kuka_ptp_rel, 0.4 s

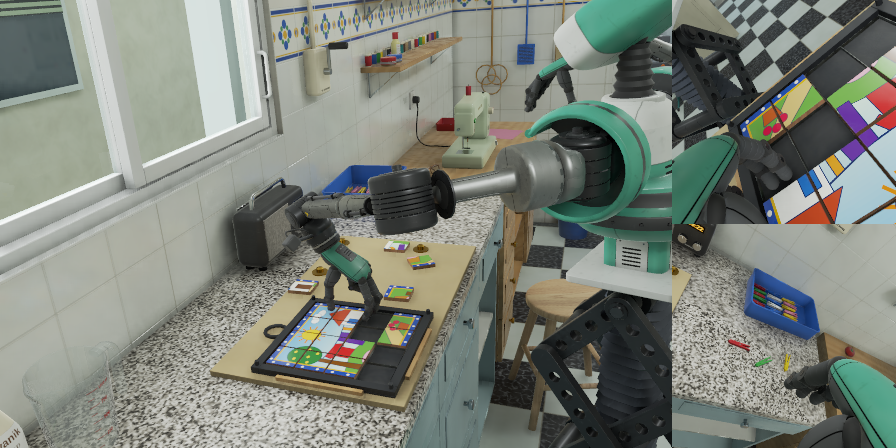R joints 92 99 -44 144 -80 91 -134, 295 -280 332, 0 -1 -100, 100 0 0, 96, tips 15 -12 123, 21 106 124, 4 106 125, -13 107 122, -28 104 102. L joints 91 62 -105 81 112 -97 -142, 411 370 37, 9 3 -100, 93 35 10, 63, tips 15 -8 124, 24 -85 125, 6 -86 125, -10 -39 63, -22 -40 57. Torso joints 316. Base. Camera -341 1153 638, 66 -67 -36, -73 -68 -8

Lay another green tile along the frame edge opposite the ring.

R: PTP_REL {A1 -0.03, A2 0.05, A3 -0.06, A4 -0.04, A5 -0.03, A6 -0.07, A7 -0.08}
L: PTP_REL {A1 1.68, A2 -0.62, A3 1.90, A4 1.75, A5 2.16, A6 -2.52, A7 5.37}
L: GRIP(63.4)
L: SET_ring({ring_x 0.0, ring_y -1.0, ring_z 2.0})
L: SET_little({little_x -0.3, little_y 1.1, little_z 0.6})
